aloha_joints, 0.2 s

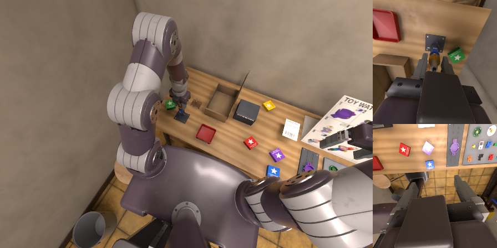R joints 42 0 21 104 0 56 -42, 307 -410 1152, 0 0 -100, 0 -100 0, 94. L joints 3 26 29 105 0 19 167, 403 205 942, 0 0 -100, 18 98 0, 37. Torso joints 780. Base. Head 20 64. Camera 0 20 1634, 40 15 -90, 35 -94 0
[0.050, 0.445, 0.514, 1.840, 0.005, 0.339, 2.910, 0.39, 0.731, -0.008, 0.362, 1.813, -0.001, 0.976, -0.731, 1.00, 0.780, 0.000, 0.000, 0.000, 0.357, 1.125]

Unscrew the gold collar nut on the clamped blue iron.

[0.051, 0.450, 0.513, 1.836, 0.005, 0.344, 2.906, 0.45, 0.731, -0.007, 0.362, 1.813, -0.001, 0.976, -0.731, 1.00, 0.780, 0.000, 0.000, 0.000, 0.354, 1.124]
